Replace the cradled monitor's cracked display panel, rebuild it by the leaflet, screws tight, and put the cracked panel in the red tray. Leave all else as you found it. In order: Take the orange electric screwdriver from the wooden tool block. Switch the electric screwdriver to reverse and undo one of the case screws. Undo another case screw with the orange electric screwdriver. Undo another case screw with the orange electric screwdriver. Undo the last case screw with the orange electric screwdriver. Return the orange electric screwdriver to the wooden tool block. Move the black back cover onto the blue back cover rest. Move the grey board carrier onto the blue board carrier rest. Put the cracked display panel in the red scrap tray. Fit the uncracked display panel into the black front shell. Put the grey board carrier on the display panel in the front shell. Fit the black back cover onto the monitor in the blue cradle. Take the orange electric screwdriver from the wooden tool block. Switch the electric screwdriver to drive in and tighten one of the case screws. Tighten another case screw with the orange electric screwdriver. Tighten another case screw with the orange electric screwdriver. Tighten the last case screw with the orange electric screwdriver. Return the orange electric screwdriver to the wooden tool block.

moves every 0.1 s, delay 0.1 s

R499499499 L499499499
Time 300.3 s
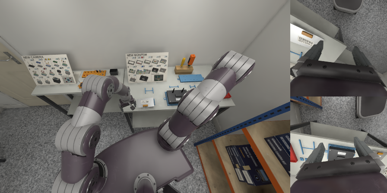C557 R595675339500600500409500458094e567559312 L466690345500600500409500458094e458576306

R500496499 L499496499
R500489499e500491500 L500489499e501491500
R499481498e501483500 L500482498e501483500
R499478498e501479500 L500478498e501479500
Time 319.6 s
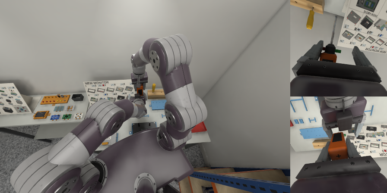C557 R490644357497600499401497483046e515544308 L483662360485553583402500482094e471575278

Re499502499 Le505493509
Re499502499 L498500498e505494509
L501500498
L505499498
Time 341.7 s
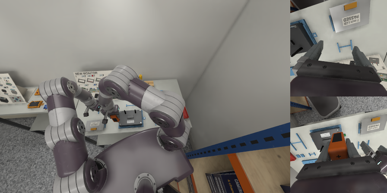C557 R445679321500600500400500492046e481565303 L404700341500600501406500534094e417582309

R501509500
R500510500
hold
hold
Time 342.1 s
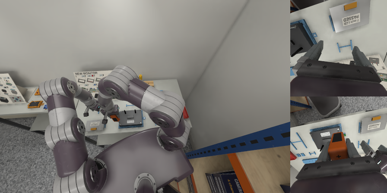C557 R445679322500600501400500492046e481565303 L404700341500600501406500534094e417582309

hold
hold
hold
hold
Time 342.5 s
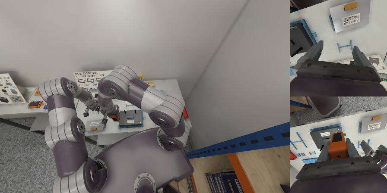C557 R445679322500600502400500492046e481565303 L404699341500600501406500534094e417582309

R502511500
hold
hold
R502511499
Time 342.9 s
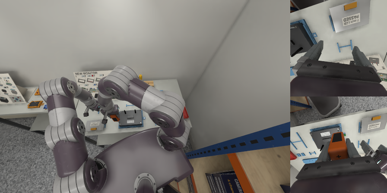C557 R445678322500600502400500492046e481565303 L404699341500600501406500534094e417582309

R502511500
hold
hold
R502511499
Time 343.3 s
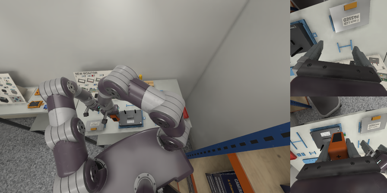C557 R445678322500600502400500492046e481564303 L404699341500600501406500534094e417582309

hold
hold
hold
R503510499
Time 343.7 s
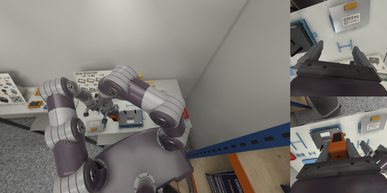C557 R445678322500600501400500492046e481564303 L404699341500600501406500534094e417582309

hold
hold
hold
hold
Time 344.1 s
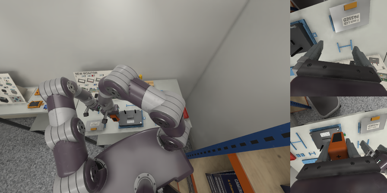C557 R445678322500600501400500492046e481564303 L404699341500600501406500534094e417582309

hold
hold
hold
hold
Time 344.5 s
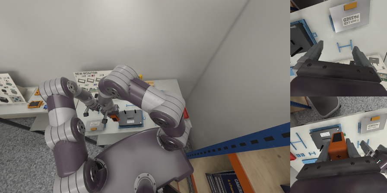C557 R445678322500600501400500492046e481564303 L404699341500600501406500534094e417582309

hold
hold
R503508499
R503506498
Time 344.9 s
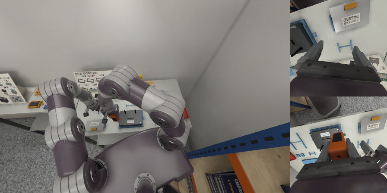C557 R445678322500600501400500492046e482564303 L404699341500600501406500534094e417582309

R503502498
R503497499
R502492500
R501489503
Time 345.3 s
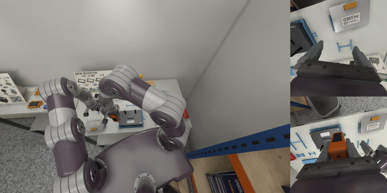C557 R446678321499600501400499492046e483564302 L404699340500600500406500534094e418582308

R500492510
R499496519
R499498531
R498499541
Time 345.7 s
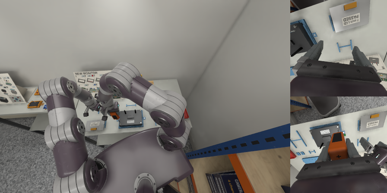C557 R445675326500600501400500492046e483563305 L404699340500600501406500534094e418581308

R497499545
R498499544
R499499534
R499498523
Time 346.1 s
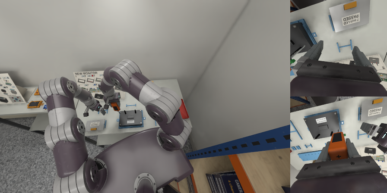C557 R444675344500600500400500492046e483568314 L404700340500600500406500534094e418581308

R500498511
hold
hold
hold
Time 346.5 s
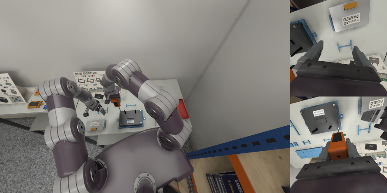C557 R444675351499600501400500492046e483570317 L404699340500600500406500534094e418581308

R501502497
R501505496
R501506496
R501505497
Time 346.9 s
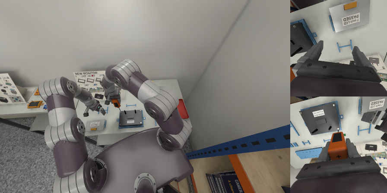C557 R444677350500600501400500492046e483571317 L404699340500600500406500534094e418581308

R501505499
R501505499
R502504499
R501503499
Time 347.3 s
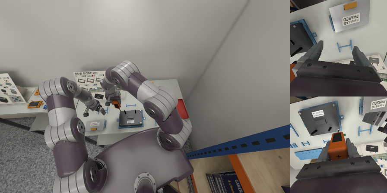C557 R444679350500600501400500492046e482573318 L404699340500600500406500534094e418581308

R501504499
R501505499
hold
R501505499
